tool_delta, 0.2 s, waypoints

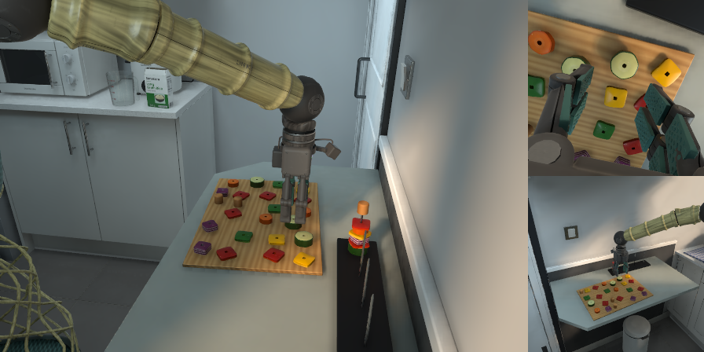R 67 433 762, -1 100 0, -14 0 -99, 60. Camera 525, 0 43 90, 100 -1 0

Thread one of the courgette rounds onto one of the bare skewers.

R519502518500501501500
